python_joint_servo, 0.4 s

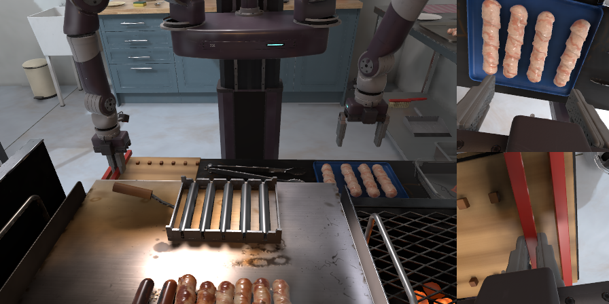R joints 50 48 69 64 -29 0 -21, 242 -401 40, 0 0 -100, 0 -100 0, 13. L joints 36 36 51 109 0 -17 -35, 229 309 137, 0 0 -100, 1 -100 0, 94. Torso joints 852. Base. Camera 1025 13 625, -83 -8 -55, -7 100 -3
right.servo_j([0.864, 0.836, 1.196, 1.110, -0.503, 0.001, -0.362])
right.gripper.move(0.013)
left.servo_j([0.626, 0.636, 0.897, 1.909, -0.003, -0.297, -0.614])
left.gripper.move(0.094)
torso.move(0.852)
base.move(0.000, 0.000, 0.000)

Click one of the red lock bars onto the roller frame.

right.servo_j([0.863, 0.607, 0.991, 1.553, -0.564, -0.005, -0.431])
right.gripper.move(0.000)
